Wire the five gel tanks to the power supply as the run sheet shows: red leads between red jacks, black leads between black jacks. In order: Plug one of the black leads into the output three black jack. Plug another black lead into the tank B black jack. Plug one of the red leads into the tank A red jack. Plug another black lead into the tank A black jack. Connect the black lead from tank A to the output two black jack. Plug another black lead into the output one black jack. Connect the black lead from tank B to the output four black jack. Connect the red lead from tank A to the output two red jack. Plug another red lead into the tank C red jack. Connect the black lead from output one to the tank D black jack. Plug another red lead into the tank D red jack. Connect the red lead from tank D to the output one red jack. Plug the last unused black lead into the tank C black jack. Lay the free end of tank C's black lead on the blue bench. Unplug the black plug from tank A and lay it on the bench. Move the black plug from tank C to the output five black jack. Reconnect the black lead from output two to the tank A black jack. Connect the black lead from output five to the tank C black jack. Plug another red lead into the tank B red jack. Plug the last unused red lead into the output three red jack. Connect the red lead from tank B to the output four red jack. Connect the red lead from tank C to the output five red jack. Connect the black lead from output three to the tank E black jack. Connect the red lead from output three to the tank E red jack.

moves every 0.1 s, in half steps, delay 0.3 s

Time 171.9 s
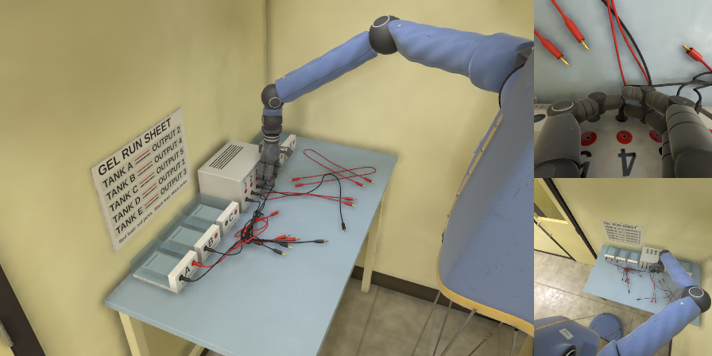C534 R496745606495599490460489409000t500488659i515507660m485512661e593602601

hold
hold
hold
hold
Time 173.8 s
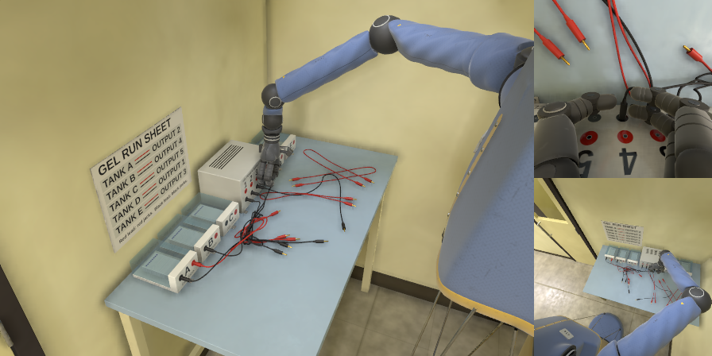C534 R496745606495599490461489409019t500479659i515521660m485519660e594602601

R508456453502544500500
R513468437500564498500i500499500e532508511
R519482439500572498500e525516509
R522494443500574498500e525520507
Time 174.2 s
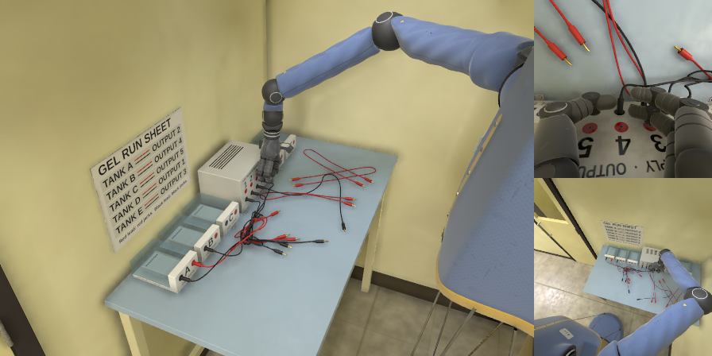C534 R496739604494599491457489411018t500479658i515520660m485519660e596599603

R523498448500574498500
R521496449500574498500
R519498449500574498500
R509496449501574496500e487522493
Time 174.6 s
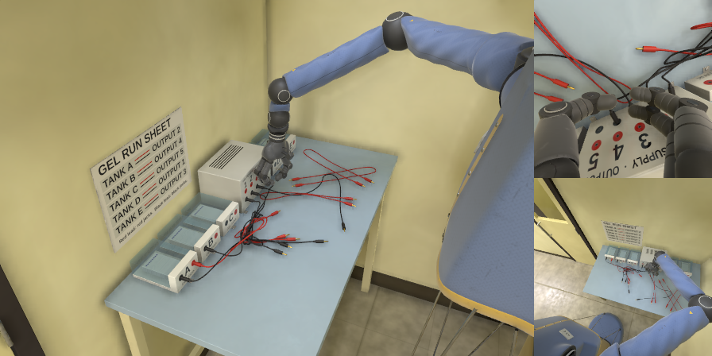C534 R500735591491600496417490445017t500479658i515519660m485519660e604600605

R495498446501574496500e468520487
R478498447500574498500e457522483
R470504449498574498500e446530477
R467514450498568498500e446532475
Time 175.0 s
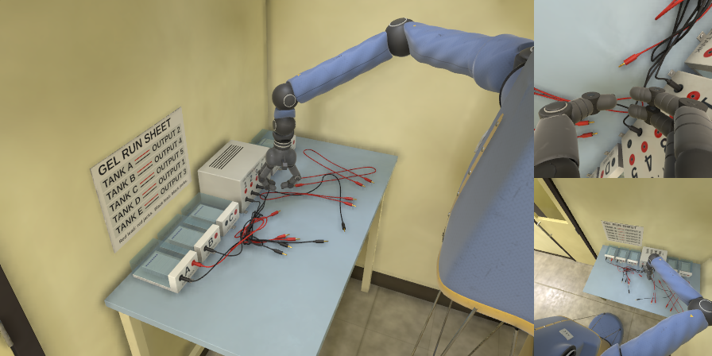C534 R503735580492600501400492499017t500479658i515519660m485519660e606606605

R477534452500552498500
R488542461500534498500
R497538475500516500500
R500528488
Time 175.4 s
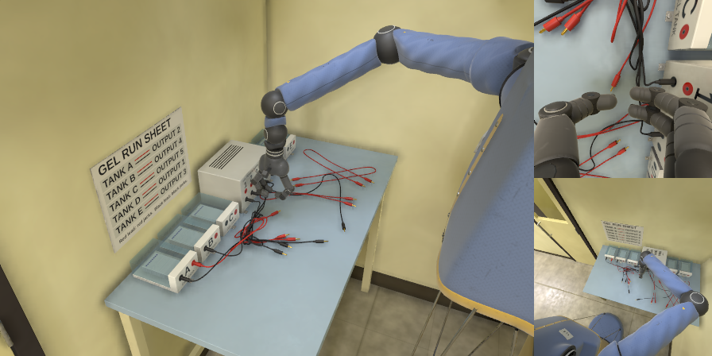C534 R497737569495600504415494553017t500479658i515519660m485519660e595611601

hold
hold
hold
hold
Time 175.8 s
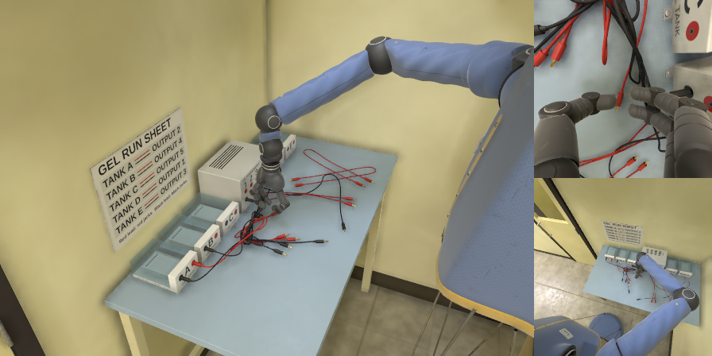C534 R495746564497600505425495565017t500479658i515519660m485519660e590618598

hold
R502518498500502502500
R503536496
R503538496500502500500e495522493
R501528496e491516492
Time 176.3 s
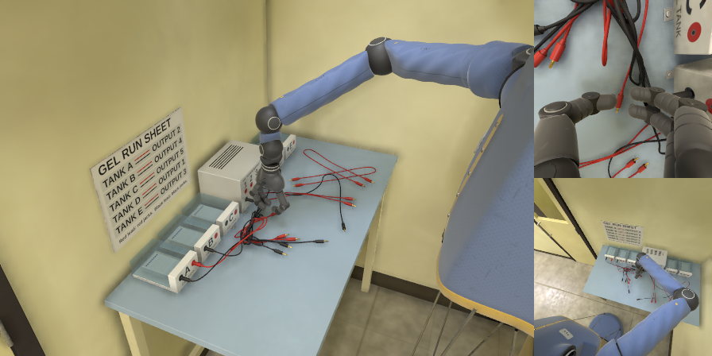C534 R495746564497600505424494565017t500479658i515519660m485519660e590618597

R501514496e497512495
Re500508498
hold
hold
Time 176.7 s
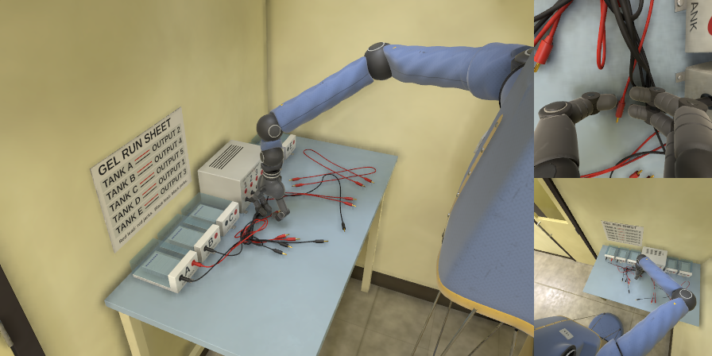C534 R495754564496600505425494566017t500479658i515519660m485519660e590622596

Ri500500501
hold
hold
hold
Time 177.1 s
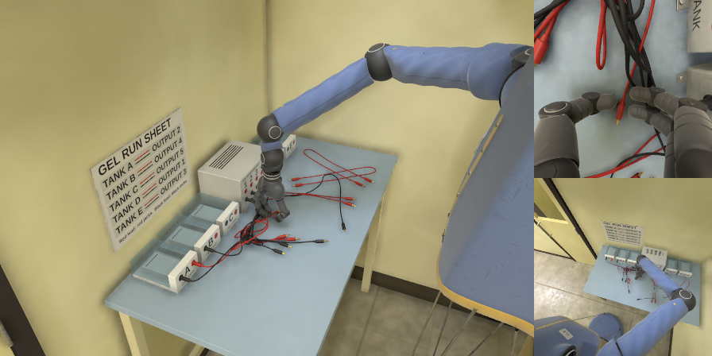C534 R495755564496600505425494566017t500479658i515519660m485519660e590622596

hold
hold
Rt500505500i500494500m500495500
hold
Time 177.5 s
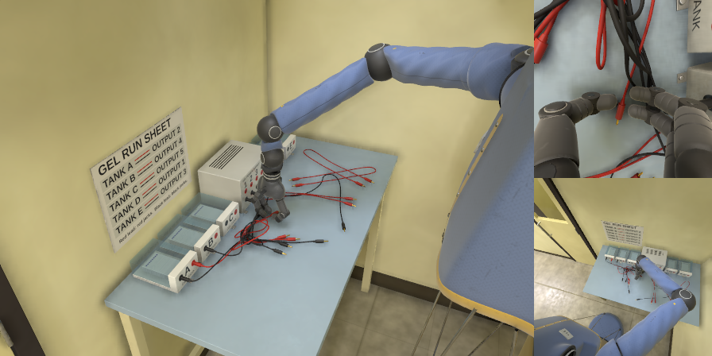C534 R495755564496600505425494566017t500479658i515519660m485519660e590622596

Ri500494500m500495500
Rt500503500i500494499m500495499
Rt500503500i500494499m500495499
Rt500504500i500494500m500495500
R501500496t500504500i500495500m500495500
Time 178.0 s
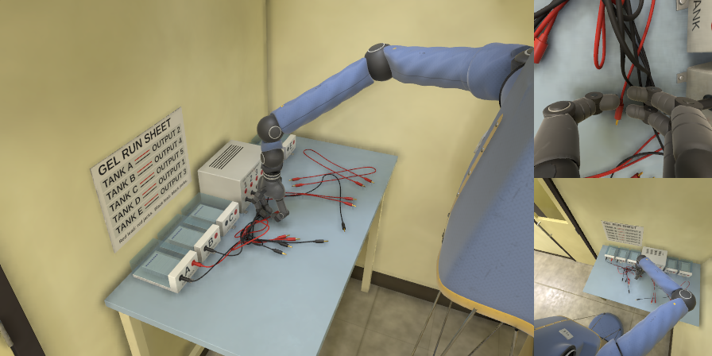C534 R495755564496600505426494566008t500484658i515514661m485515660e590622596

Rt500499500i500495500m500500501
Ri500494500m500501500
Rt500501499i500499499m500499499
Rt500504498i500499498m500496498
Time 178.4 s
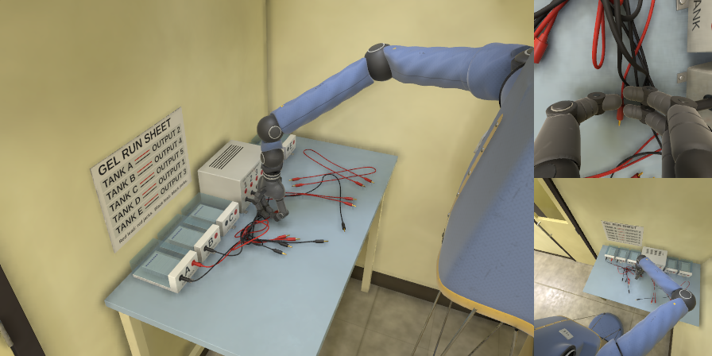C534 R495755564496600505426494566000t500487659i515509661m485511660e590622596

Ri500499498
R503494496t500504498
R503480496t500504498i500498499
R501464496m500496498
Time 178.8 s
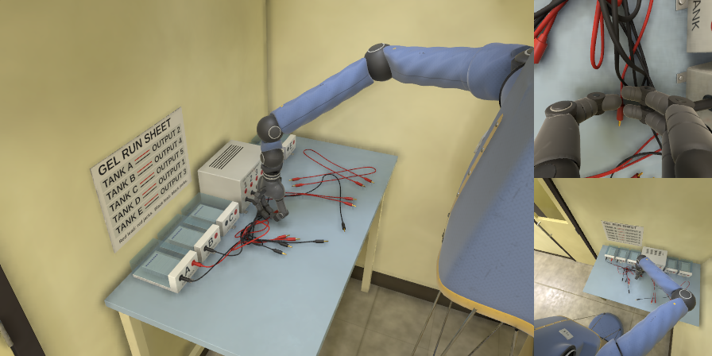C534 R495755564496600505426494566000t500487659i515507660m485511660e590622596

R500456498t500505497i500497498m500495498
R500460498e499480504
R500478498t500506497i500496498e498488502
Re498498500
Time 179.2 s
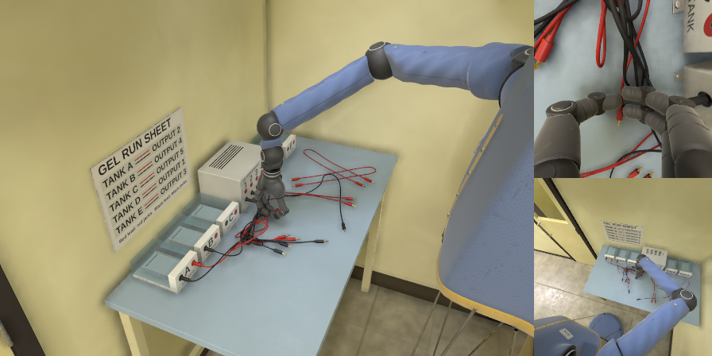C534 R496751564496600505425494566000t500487659i515507660m485511660e591621597

hold
hold
hold
hold
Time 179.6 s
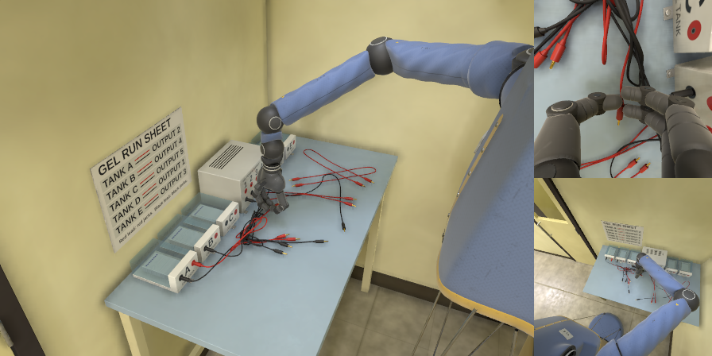C534 R496746564496600505425494566000t500488659i515506659m485511660e591618598

R500494498500498500500
R501476504500486500500
R502460513500468500500
R503458515500448498500
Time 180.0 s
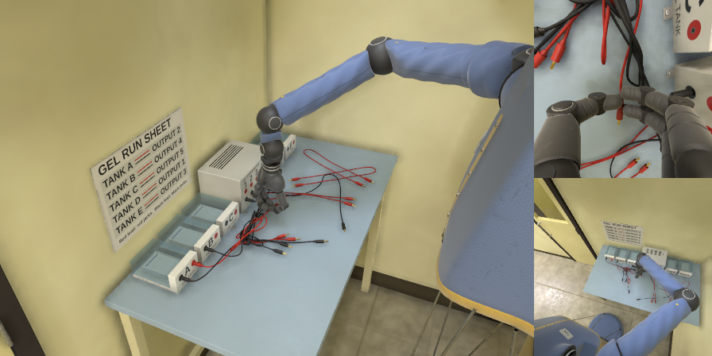C534 R495746564496600505425494566000t500488659i515506659m485511660e591618598

R507464514500432498500e508462510
R510468512500424498500e510460510
R514474511501424496500e511468508
R518482510501424496500e507476506
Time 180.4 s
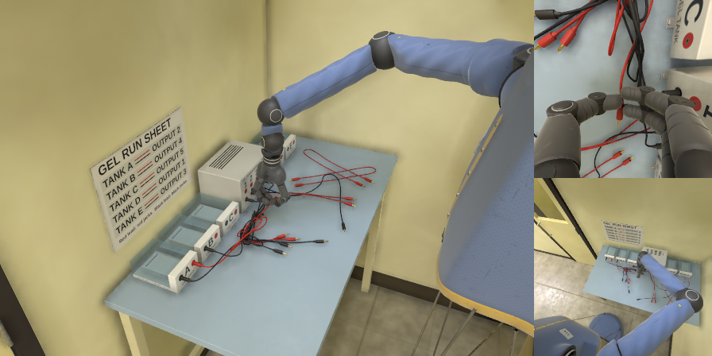C534 R496740567496600504412495547000t500488659i515506659m485511660e593613600

R518486510500424498500e509476506
R511490515500424498500e502478502
R502488521500424498500e492480498
R492490521502424498500e486478497
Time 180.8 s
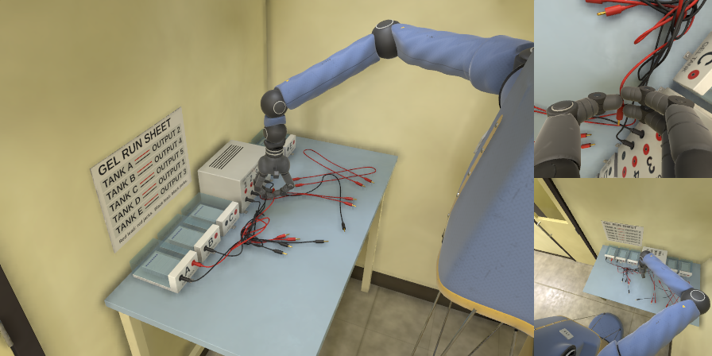C534 R498735570496600502401496490000t500488659i515506659m485511660e595605602

R485492521502424498500e479478492
R479494522502424498500e473482490
R472496525504428501500e470482488
R478512520502454498500
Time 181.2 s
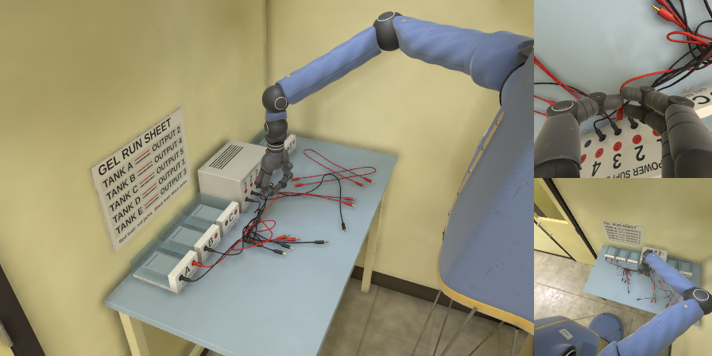C534 R499734574497600500423498436000t500488659i515506659m485511660e595599602

R478510516502484500500
R491512506
hold
R501496496500500500500
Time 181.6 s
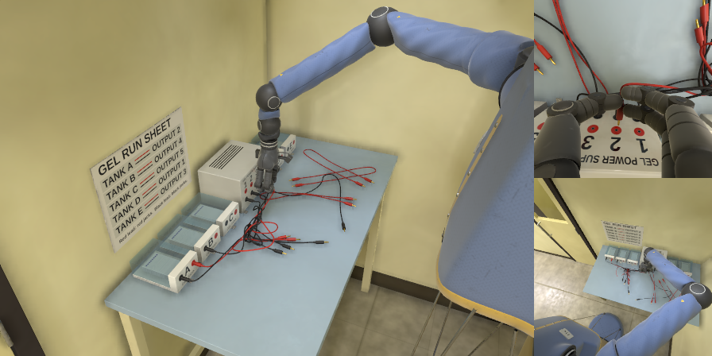C534 R493734580498600500463499407000t500488659i515506660m485511660e589595600

hold
hold
R500496498
hold
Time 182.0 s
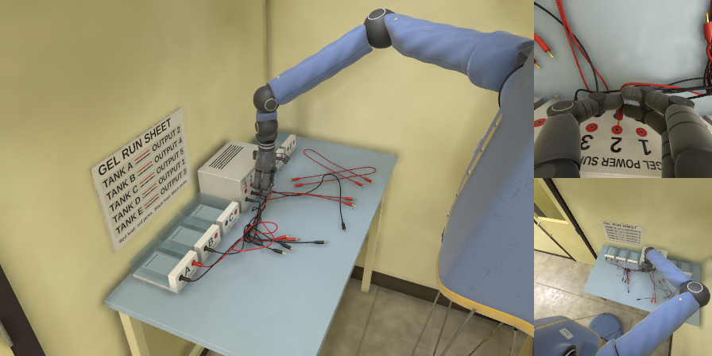C534 R492736581498600500464500407000t500488659i515506660m485511660e588596599

hold
hold
hold
R500496498
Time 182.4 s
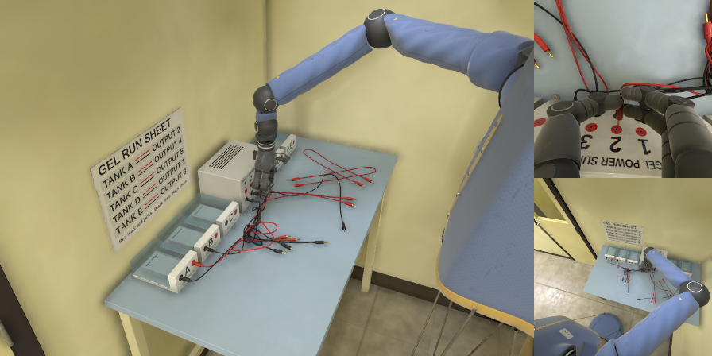C534 R492736581498600500464500407000t500488659i515506660m485511660e588596599

R498496502500498500500
R495496505
R493496505502498500500
R493496505
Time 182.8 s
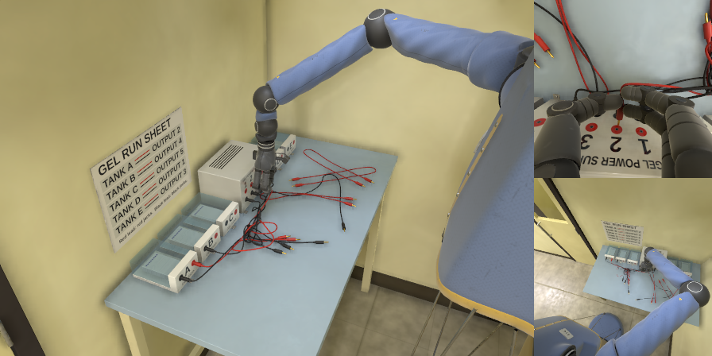C534 R492736581498600500464500407000t500488659i515506660m485511660e588596599

R493496505
R491496502
R491496502
R491496502
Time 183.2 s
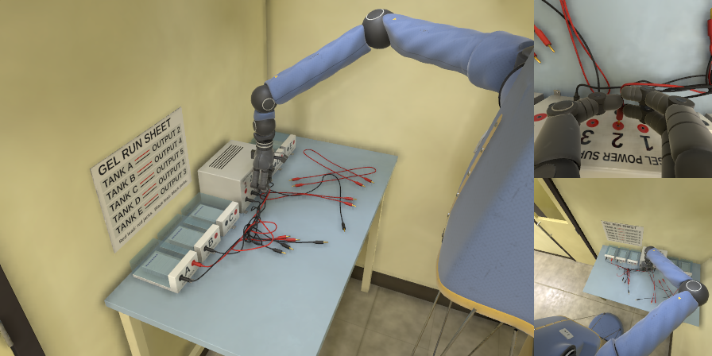C534 R490736582498600501465500406000t500488659i515506660m485511660e586596598

R489496502
R487496503
R487496503
R487496503500498500500
